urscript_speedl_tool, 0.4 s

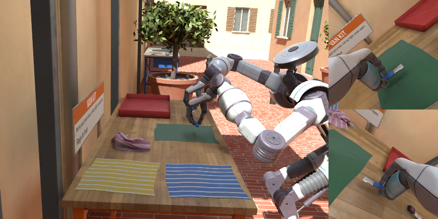R 202 517 2058, 1 100 1, -100 0 2, 12, tips 21 38 154, 30 69 154, 6 70 154. L 194 518 1736, -1 100 -1, 99 1 -12, 11, tips 21 -36 154, 30 -69 154, 5 -66 155. Base. Camera 1459, 1 26 97, 100 -4 0

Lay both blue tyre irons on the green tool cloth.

speedl(in_tool([0.000, 0.000, 0.000, 0.00, 0.00, 0.00]), a=5) # right
rq_move(255) # right
set_thumb([0.000, 0.000, 0.000]) # right
set_index([0.000, 0.000, 0.000]) # right
set_middle([0.000, 0.000, 0.000]) # right
speedl(in_tool([0.057, 0.014, 0.078, 0.00, 0.00, 0.02]), a=5) # left
rq_move(254) # left
set_thumb([0.000, 0.000, 0.000]) # left
set_index([0.000, 0.000, 0.000]) # left
set_middle([0.000, 0.000, 0.000]) # left
set_base([0.000, 0.000, 0.000])
